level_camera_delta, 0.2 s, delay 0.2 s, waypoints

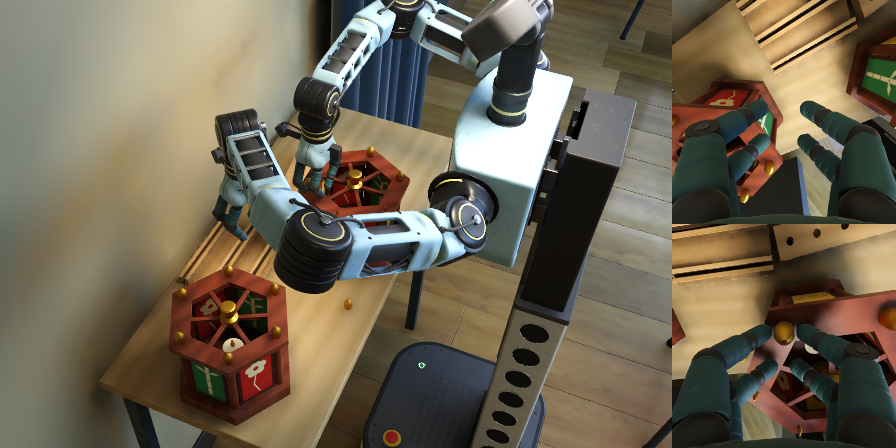R -15 1092 1135, 0 100 0, 49 0 87, 21, tips 19 -18 131, 19 19 131, -19 13 129, -19 -14 129. L -140 1040 976, 0 100 0, 78 0 62, 28, tips 18 22 131, 19 -22 131, -19 -22 131, -19 22 131. Base. Camera 1285, 2 73 68, 100 -2 0

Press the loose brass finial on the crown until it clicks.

R500481500500500500499t500501500i500499500m500506502r500494502 L500500501500500500499t500500500i500500500m500500500r500500500 B500500500
